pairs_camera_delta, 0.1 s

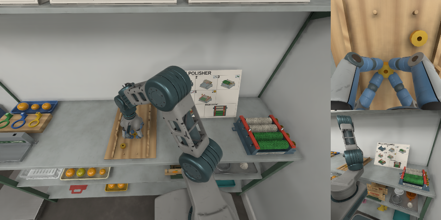R -170 135 798, 0 68 73, -73 -50 47, 21, tips 0 -20 155, 20 0 156, 0 20 155, -20 0 155. Base. Camera 719, 0 -68 -73

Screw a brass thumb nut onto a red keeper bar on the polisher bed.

position x=+12 y=-23 z=-25 rotation rx=+0.0 ry=-0.9 rz=-1.0 grip=-15 thumb thumb_x=+0 thumb_y=+22 thumb_z=-12 index index_x=-34 index_y=+0 index_z=-22 middle middle_x=+0 middle_y=-33 middle_z=-21 ring ring_x=+33 ring_y=+0 ring_z=-22
